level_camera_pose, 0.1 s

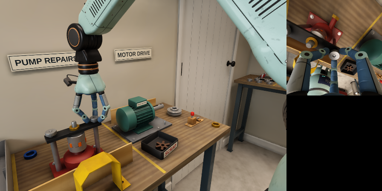R -170 238 500, -1 100 -1, 77 1 64, 31, tips 0 -23 146, 20 13 146, -21 11 146. Base. Camera 390, -1 31 95, 100 2 0
R458560375499600499577501564031t500500500i500500500m500500500 B500500500

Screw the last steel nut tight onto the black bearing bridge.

R458560375499600500535500594033t500499500m499501500
